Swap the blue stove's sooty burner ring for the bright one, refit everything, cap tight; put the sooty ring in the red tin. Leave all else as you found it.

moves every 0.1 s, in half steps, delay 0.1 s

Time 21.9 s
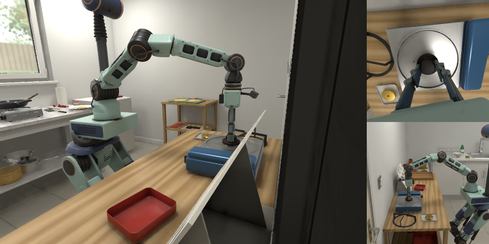C514 R547562446500600500472500404044e461474449

R499502498
R499502498501508502500
R497502499501542502500
R498502501500582500500
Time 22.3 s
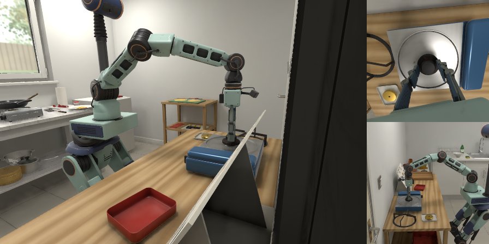C514 R547562446500600500470500405055e461474449

R498500501500602500500
R500500500500604500500e503490514
R500500500500604500500
R500500500502604499500
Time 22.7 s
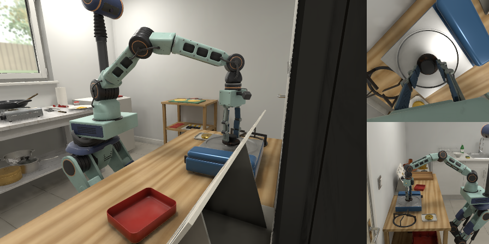C514 R547562446500600500416500445055e462471453

R500498500501604497500
R500498500500604500500
R500500500500604500500
R502500499500602500500
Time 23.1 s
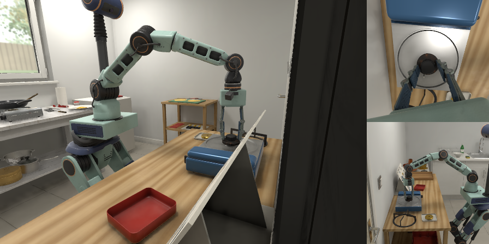C514 R546562446500600500402500521055e462468457

R500500500500602500500
R498500501500602500500
R498500501502602499500
R500500500502604499500
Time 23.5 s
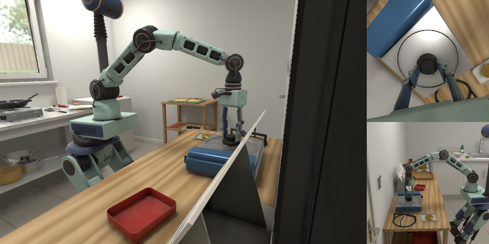C514 R547562446500600500445500583055e464466462

R502500499500604500500
R503500501500602500500
R500500500500604500500e504496516
R497500499500602500500
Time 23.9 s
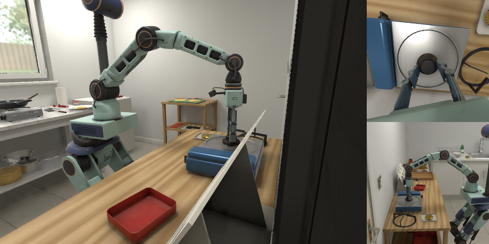C514 R547562446500600500520500598055e466465467

R500500500500602500500
R501500502500604500500
R500500500500606500500
R500498500499604498500
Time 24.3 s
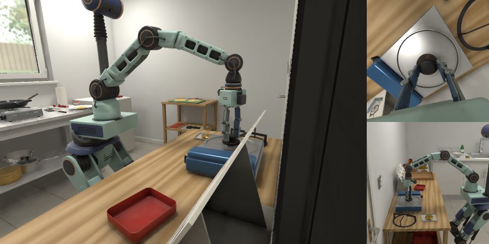C514 R547562446499600500583500556055e467465471

R500498500499602498500
R500500500502604499500
R500502500502604499500
R500502500500604500500
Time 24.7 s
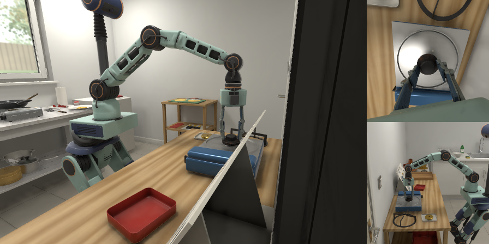C514 R547562446500600500598500481055e469464476

R500500500500602500500
R500500500500602500500
R500500500500602500500
R500500500500602500500
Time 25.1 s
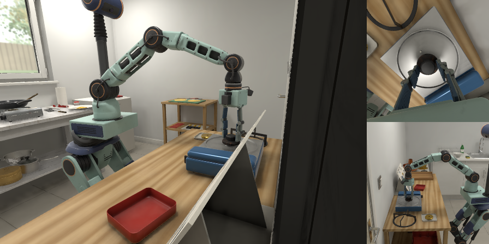C514 R547562446500600500556500417055e471465481

R500500500500602500500
R500500500500598500500
R500500500500574500500
R500500500500546500460
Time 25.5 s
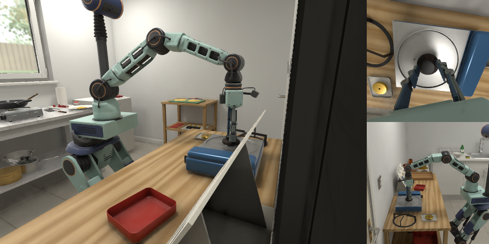C514 R547562446500600501483501401055e473466485

R500500500500524500460
R500500500498508501460
R500500500500500500460
R500500500500498500490
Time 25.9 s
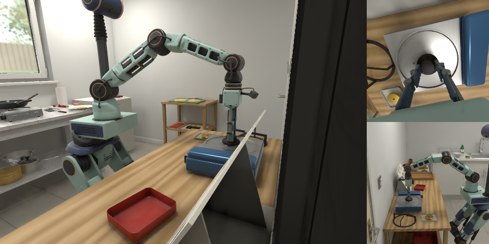C514 R547562446500600500461500408043e474467487

R500500500500498500490
R500500500500492500490
R501500502500454500500
R501500502500414500500e489492476
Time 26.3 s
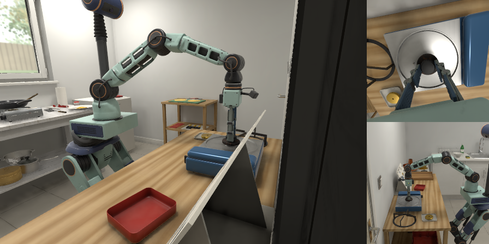C514 R547562446500600500464500407042e473466487

R500500500500396500500
R500500500500392500500
R500500500498392501500
R500500500498392501500
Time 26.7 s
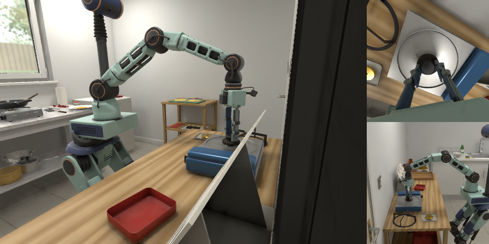C514 R547562446500600500535500406042e471465482

R500500500500392500500
R500500500500392500500
R500500500500392500500
R500500500500392500500
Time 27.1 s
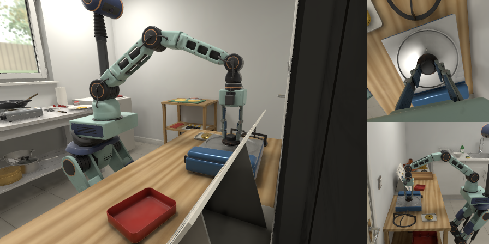C514 R547562446500600500592500461042e470464477

R500500500500392500500
R500500500500392500500
R500500500500392500500
R500500500498392501500
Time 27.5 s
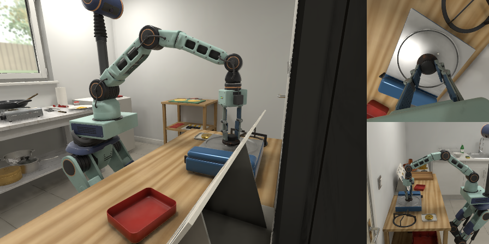C514 R547562446500600500591500541042e467464472

R500500500498390501500
R500500500498390501500
R500500500498392501500e492506473
R501500502498394501500
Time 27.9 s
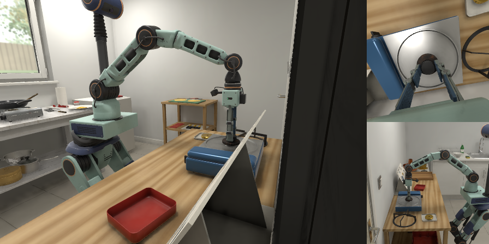C514 R547562446500600500532499595042e466464467

R503500501498392501500
R501500502498390501500
R501500502497390499500
R501500502497392499500
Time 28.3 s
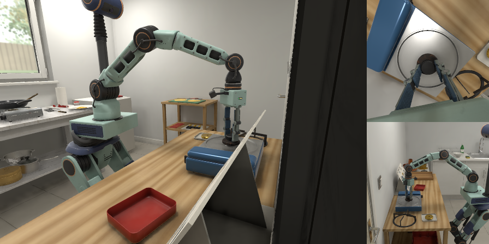C514 R547562446500600501453499588042e464466462

R501500502497390499500
R501500502497392499500
R501500502499392498500
R501500502499390498500e490510474
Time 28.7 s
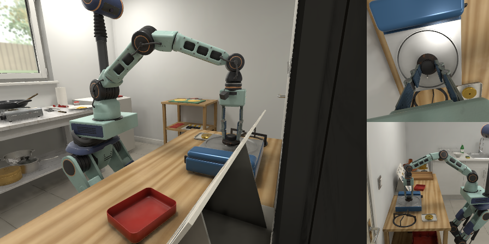C514 R547562446499600500404499527042e463468458

R501500502499392498500
R501500502500392500500
R501500502500392500500
R500500500500394500500
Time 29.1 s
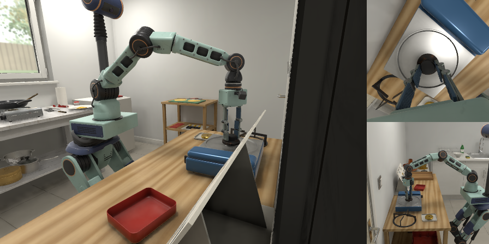C514 R547562446500600500415499448042e462471453

R500500500500408500500
R500500500500430500500
R500500500500462500500
hold
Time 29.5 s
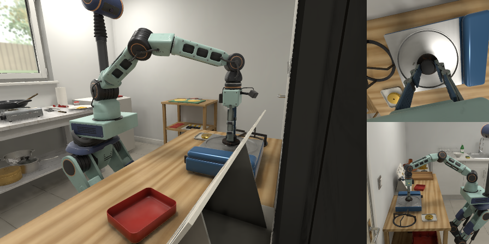C514 R547562446500600500466500406042e461473450

R500500500500498500500
hold
R500500500500500500512
hold
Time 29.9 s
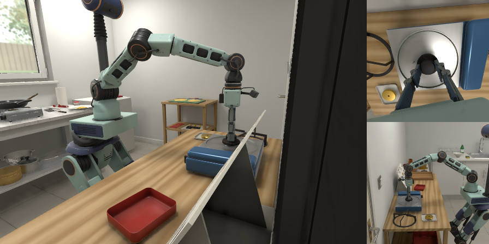C514 R547562446500600500472500404042e461474449

hold
hold
R500500500500508500500
R500500500500544500500e501498504
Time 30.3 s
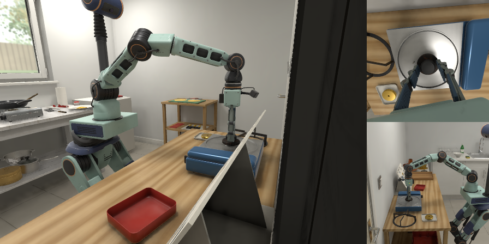C514 R547562446500600500472500404055e461474449

R501500502500582500500
R500500500500600500500
R500500500500602500500
R502498499502604499500
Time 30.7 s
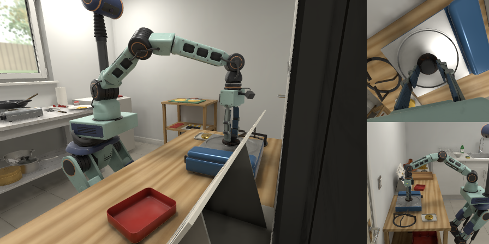C514 R547562446500600500429500430055e461472452

R500500500502604499500
R500500500500604500500
R501500502500602500500
R500500500500602500500
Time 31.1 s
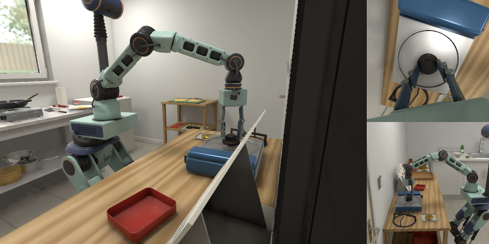C514 R547562446500600500400500501055e462469456

R499498498500604500500e504492516
R500500500500604500500
R500500500500604500500
R501500502500602500500
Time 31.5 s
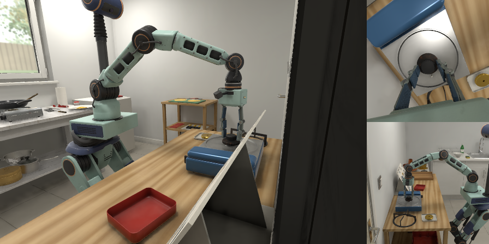C514 R547562446500600500430500571055e464467460

R500498500500604500500
R500500500502604499500
R500500500501604497500
R500502500500604500500
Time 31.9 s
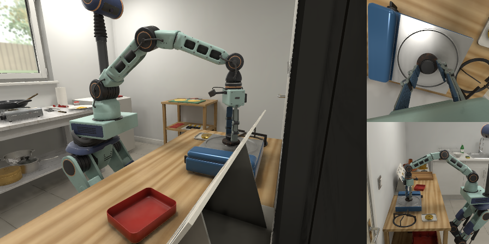C514 R547562446500600500500500600055e465466465

R500500500500604500500
R500500500500602500500
R497498499500604500500
R500500500500604500500
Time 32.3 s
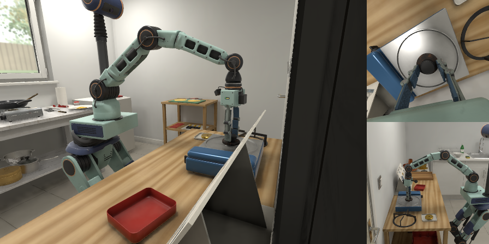C514 R547562446500600500570500571055e467464470

R500500500500604500500
R500500500500604500500
R500500500499602498500e504498516
R500502500499602498500
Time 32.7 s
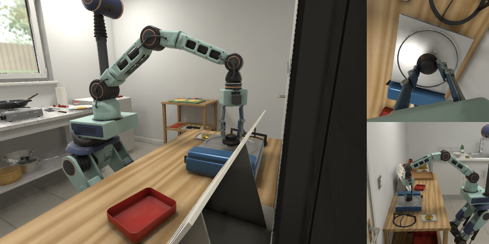C514 R547562446500600500600500501055e469464475

R498500501502604499500
R501500502502604499500
R500500500500604500500
R500500500500602500500
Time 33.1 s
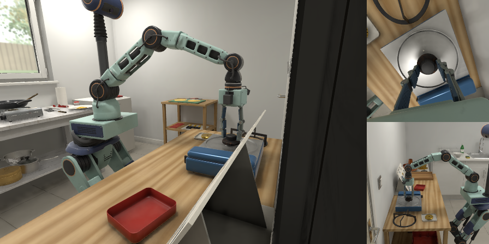C514 R547562446500600500571500430055e470464479

R500500500500602500500
R500500500500602500500
R500500500500600500500
R500500500500576500500
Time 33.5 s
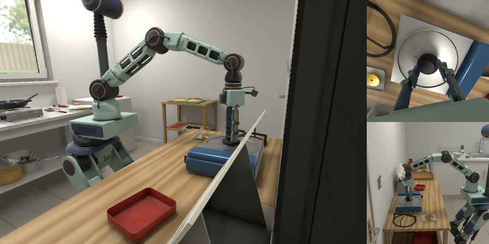C514 R547562446500600500502500400055e472466484

R500502500500546500460
R500502500500522500460
R500500500500506500460
R500500500500500500460
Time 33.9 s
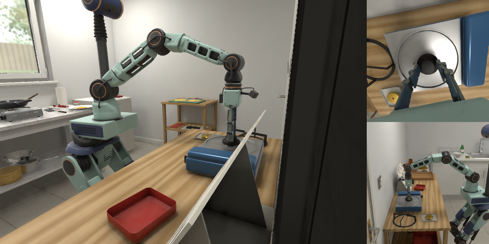C514 R547562446500600500462500407048e473466486

R501500502500500500490
R500500500500500500490
R500500500500492500490
R500500500500454500500
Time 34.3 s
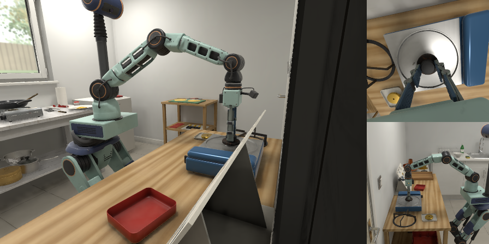C514 R547562446500600500462500408042e473466486

R500500500500414500500
R500500500500394500500
R500500500500390500500
R500500500500392500500
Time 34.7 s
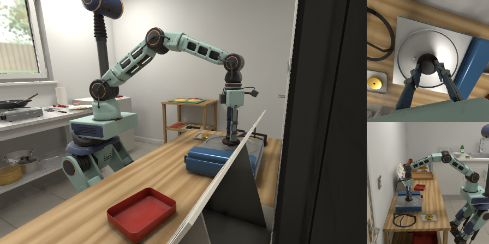C514 R547562446500600500515500401042e472465483

R500498500498392501500
R500498500498392501500
R500498500500392500500
R500498500500392500500e487496471
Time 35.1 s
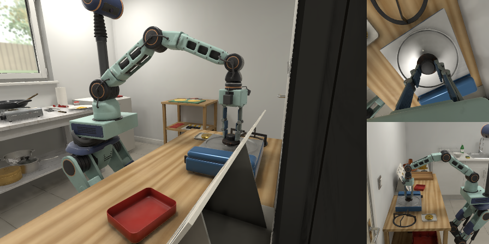C514 R547562446499600500582500443042e470465479

R500498500500392500500
R500498500500392500500
R500498500500392500500
R500498500500392500500
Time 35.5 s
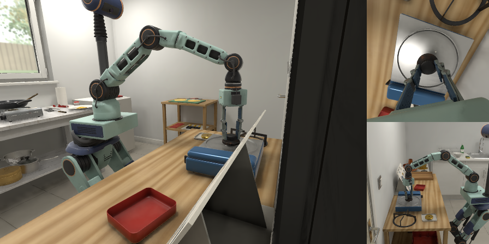C514 R547562446500600500598500521042e468464473

R500498500500390500500
R500498500499390503500
R500498500498392501500
R500498500498392501500
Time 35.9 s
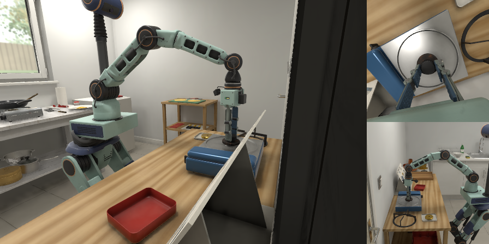C514 R547562446500600500551500586042e466464468

R500498500498392501500
R501498502498390501500
R501498502498390501500
R501498502498392501500
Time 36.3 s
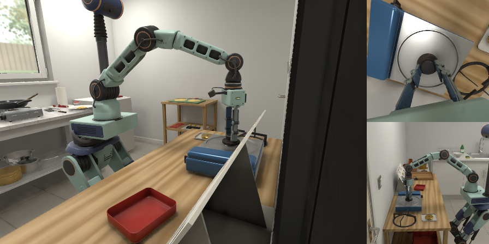C514 R547562446500600501472499596042e464466463

R501498502497392499500e490506474
R501498502497390499500
R501498502499392498500
R501498502499390498500
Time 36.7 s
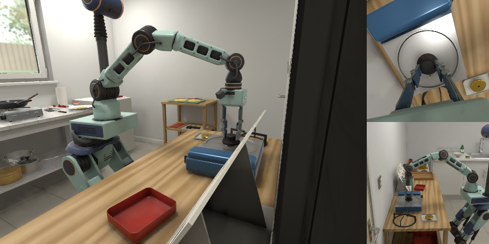C514 R547562446499600500411499546042e463468458

R500498500500392500500
R500498500500392500500
R500498500500392500500
R501498502500392500500
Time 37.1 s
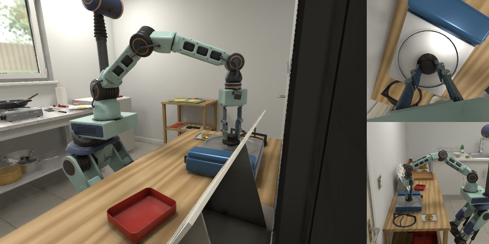C514 R547562446500600500406500466042e462470454

R500498500500394500500
R500498500500410500500
R500498500500430500500e496514484
R500496500500460500500
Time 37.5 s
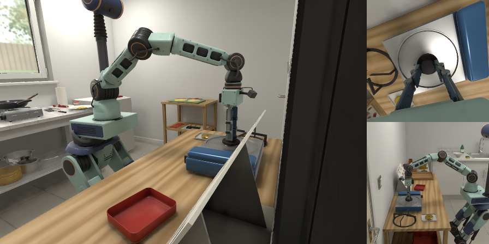C514 R547561446500600500456500410042e461473450

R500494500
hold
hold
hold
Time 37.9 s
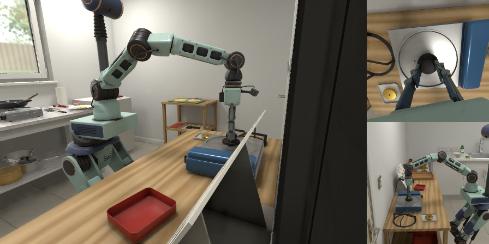C514 R547560446500600500472500404042e460474449

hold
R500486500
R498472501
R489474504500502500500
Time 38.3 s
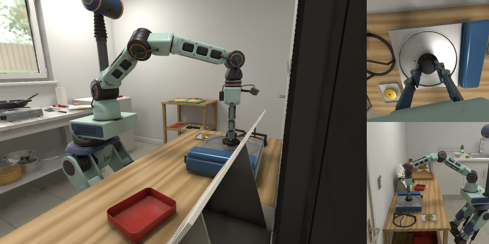C514 R547559446500600500472500404043e460473449

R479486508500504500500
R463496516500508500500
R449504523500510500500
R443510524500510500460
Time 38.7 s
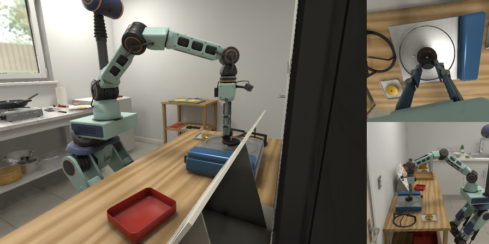C514 R541556449501600500468500405040e456468449

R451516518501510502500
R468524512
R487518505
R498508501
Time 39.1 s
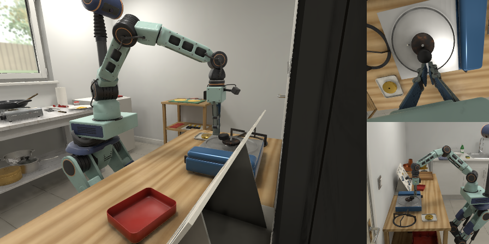C514 R532560452500600500463500407000e449461449

hold
R500492500500500500540
R500474500500500500540
R506464498500500500540
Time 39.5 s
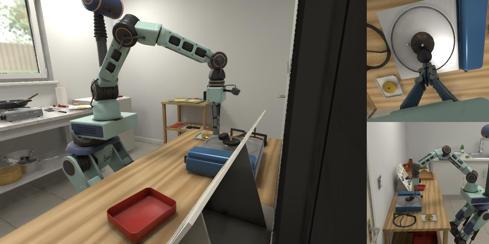C514 R532559452500600500463500407003e448461449

R519472493500500500540
R530486489500500500537
R537496486
R534500487
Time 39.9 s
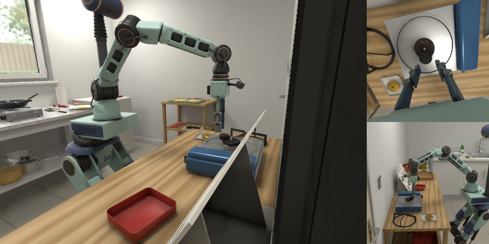C514 R536554450500600500463500407056e450462450

R519502495
hold
hold
hold
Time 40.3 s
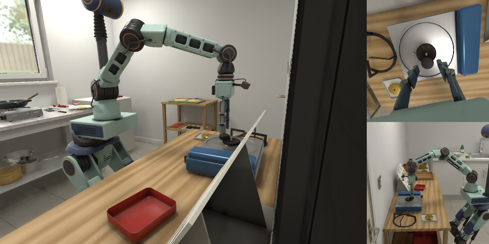C514 R540554449500600500463500407058e454465450

hold
R502518499
R503538501
R501542502
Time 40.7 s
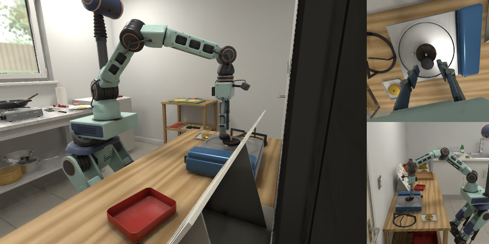C514 R540556449500600500463500407058e454465450

R500532500
R500518500
hold
hold
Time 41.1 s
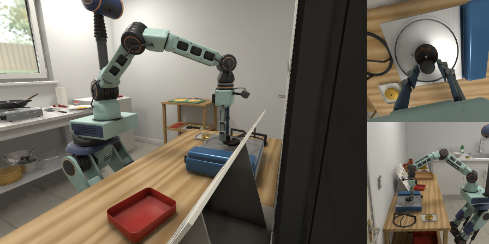C514 R540562449500600500463500407058e456468449

R500498500500500500460
R500498500500500500460
R500500500500500500460
R500500500500500500460
R500500500500500500490
